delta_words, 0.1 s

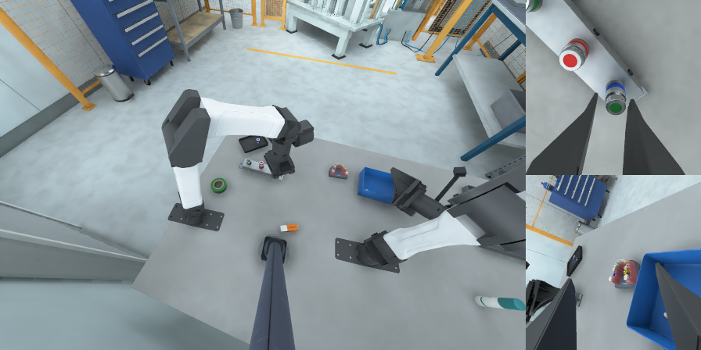R 454 499 319, -50 27 82, 70 69 20, 75. L 42 561 398, 0 100 0, 94 0 33, 29. Camera 1481, 0 85 53, 100 0 0

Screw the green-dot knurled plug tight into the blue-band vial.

R tipaway 0 L right 5 up 2 ccw 24 tipright 1
